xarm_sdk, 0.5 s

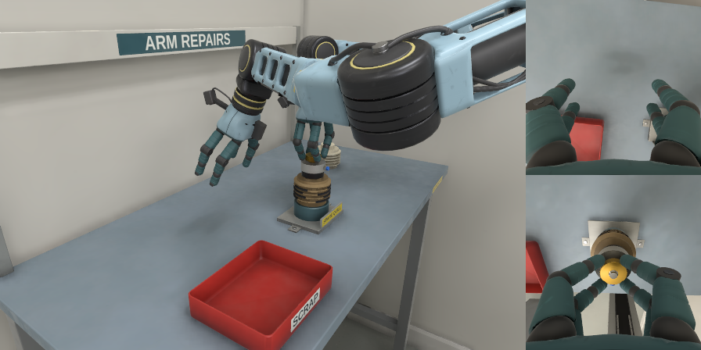R 506 89 162, 0 0 -100, 4 -100 0, 18, tips 19 -18 129, 19 16 129, -19 16 129, -19 -16 129. L 603 283 174, 41 4 -91, 9 -100 0, 97, tips 19 57 131, 19 -57 131, -19 -57 131, -19 57 131. Base. Camera 129 825 438, 53 -76 -37, -82 -57 -1
right.set_servo_cartesian([505.6, 88.6, 161.5, 179.8, 0.2, 2.2])
right.set_gripper_position(138)
right.move_thumb(18.6, -18.2, 129.4)
right.move_index(18.6, 16.2, 128.8)
right.move_middle(-18.6, 16.5, 128.9)
right.move_ring(-18.6, -16.4, 128.8)
left.set_servo_cartesian([603.3, 283.0, 174.0, -180.0, -24.0, 5.1])
left.set_gripper_position(741)
left.move_thumb(18.6, 57.0, 131.2)
left.move_index(18.6, -56.7, 131.2)
left.move_middle(-18.6, -56.7, 131.2)
left.move_ring(-18.6, 56.6, 131.2)
base.move(0.0, 0.0, 0.0)

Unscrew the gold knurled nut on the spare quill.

right.set_servo_cartesian([505.5, 88.5, 160.4, 179.9, 0.1, 2.2])
right.set_gripper_position(207)
right.move_thumb(18.6, -17.5, 131.1)
right.move_index(18.6, 17.8, 131.1)
right.move_middle(-18.6, 19.1, 131.1)
right.move_ring(-18.6, -18.6, 131.1)
left.set_servo_cartesian([603.1, 283.0, 174.0, -180.0, -24.0, 5.1])
left.set_gripper_position(746)
left.move_thumb(18.6, 56.7, 131.3)
left.move_index(18.6, -57.1, 131.1)
left.move_middle(-18.6, -57.1, 131.1)
left.move_ring(-18.6, 57.0, 131.2)
base.move(0.0, 0.1, 0.0)
